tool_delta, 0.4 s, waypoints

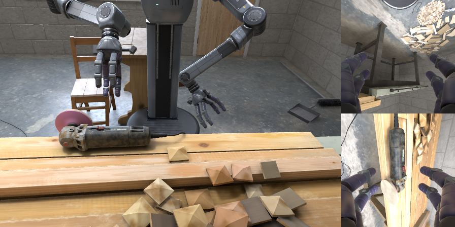R -194 400 712, 5 71 -70, 6 -71 -71, 99, tips 22 -59 176, 22 59 176, -22 59 176, -22 -59 176. L 269 742 1045, 61 67 -42, 57 0 82, 140, tips 23 80 176, 22 -80 176, -22 -79 176, -22 80 176. Camera 1420, 2 57 82, 100 -4 0

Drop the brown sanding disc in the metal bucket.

done
